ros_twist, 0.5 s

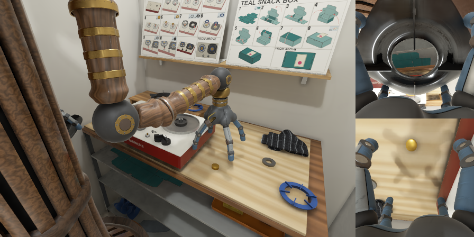R 290 -573 898, -4 -9 -100, 95 30 -6, 195, tips 0 -110 178, 112 3 178, 2 112 178, -110 0 179. L 218 165 945, 14 -10 -98, -17 98 -12, 195, tips 0 126 167, 127 0 167, 0 -127 167, -127 0 167. Base. Camera -374 -473 1362, 88 11 -47, 12 -99 -1

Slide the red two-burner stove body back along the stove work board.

right_twist: {linear: {x: 0.000, y: 0.000, z: 0.000}, angular: {x: 0.00, y: 0.00, z: 0.00}}
right_gripper: {position: 0.195}
right_thumb: {thumb_x: 0.000, thumb_y: 0.000, thumb_z: 0.000}
right_index: {index_x: -0.006, index_y: -0.007, index_z: 0.002}
right_middle: {middle_x: -0.003, middle_y: -0.004, middle_z: 0.002}
right_ring: {ring_x: 0.000, ring_y: 0.000, ring_z: 0.000}
left_twist: {linear: {x: 0.000, y: 0.000, z: 0.000}, angular: {x: 0.00, y: 0.00, z: 0.00}}
left_gripper: {position: 0.195}
left_thumb: {thumb_x: 0.000, thumb_y: -0.002, thumb_z: 0.000}
left_index: {index_x: 0.000, index_y: 0.000, index_z: 0.000}
left_middle: {middle_x: 0.000, middle_y: 0.000, middle_z: 0.000}
left_ring: {ring_x: 0.000, ring_y: 0.000, ring_z: 0.000}
cmd_vel: {linear: {x: 0.000, y: 0.000}, angular: {z: 0.000}}
